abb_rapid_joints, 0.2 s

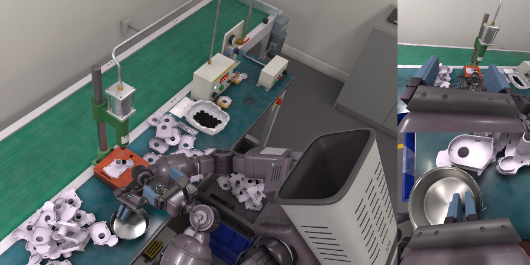R joints 114 11 -50 53 -97 60 -42, 791 281 41, -5 73 -69, 100 7 0, 10. L joints 59 93 45 140 62 -78 -129, 600 312 472, 99 -13 -7, -14 -99 -4, 94. Torso joints 38. Camera 219 859 1427, 31 -60 -73, -82 -57 11
T_ROB_R: MoveAbsJ [113.9,11.0,-49.8,52.7,-96.8,60.1,-42.1], vmax, fine, tool0;
T_ROB_R: g_MoveTo 9.9;
T_ROB_L: MoveAbsJ [58.6,92.8,45.2,139.9,62.4,-78.3,-129.1], vmax, fine, tool0;
T_ROB_L: g_MoveTo 94.0;
Set_torso [38.4];

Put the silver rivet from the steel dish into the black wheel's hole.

T_ROB_R: MoveAbsJ [113.8,10.9,-49.8,52.4,-96.7,59.9,-42.4], vmax, fine, tool0;
T_ROB_L: MoveAbsJ [58.6,92.8,45.2,139.9,62.4,-78.2,-129.1], vmax, fine, tool0;
